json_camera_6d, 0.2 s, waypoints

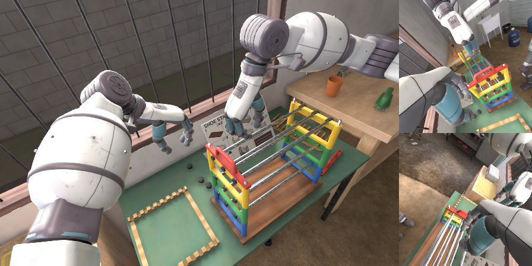R 153 -15 615, 40 55 73, -79 62 -4, 20, tips 21 38 153, 34 78 154, 9 78 154. L -71 34 637, 13 73 67, -81 46 -35, 38, tips 21 -29 154, 33 -87 155, 9 -87 155. Base. Camera 918, -13 -73 -67
{"right": {"position": [0.153, -0.015, 0.615], "rotation": [0.473, 0.562, -0.679, -0.787, 0.616, -0.038], "gripper": 0.020, "thumb": [0.021, 0.038, 0.153], "index": [0.034, 0.078, 0.154], "middle": [0.009, 0.078, 0.154]}, "left": {"position": [-0.071, 0.034, 0.637], "rotation": [0.566, 0.498, -0.657, -0.814, 0.465, -0.349], "gripper": 0.038, "thumb": [0.021, -0.029, 0.154], "index": [0.033, -0.087, 0.155], "middle": [0.009, -0.087, 0.155]}, "base": [0.000, 0.000, 0.000]}

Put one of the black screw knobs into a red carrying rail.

{"right": {"position": [0.245, -0.058, 0.635], "rotation": [0.325, 0.617, -0.717, -0.863, 0.504, 0.042], "gripper": 0.020, "thumb": [0.021, 0.038, 0.153], "index": [0.034, 0.078, 0.154], "middle": [0.009, 0.078, 0.154]}, "left": {"position": [-0.034, -0.011, 0.715], "rotation": [0.586, 0.486, -0.649, -0.799, 0.479, -0.363], "gripper": 0.038, "thumb": [0.021, -0.028, 0.154], "index": [0.033, -0.087, 0.155], "middle": [0.009, -0.088, 0.155]}, "base": [0.000, 0.000, 0.000]}
